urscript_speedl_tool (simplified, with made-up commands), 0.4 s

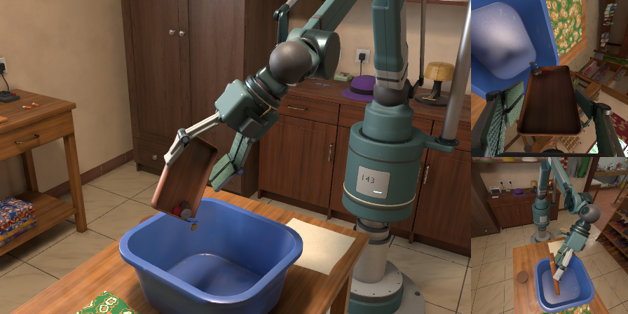R -83 446 927, -64 77 0, -69 -58 -42, 119. Camera 760, 1 41 91, 100 -1 0

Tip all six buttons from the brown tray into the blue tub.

speedl(in_tool([0.040, -0.041, -0.032, -0.55, -0.13, -0.46]), a=5)
rq_move(84)
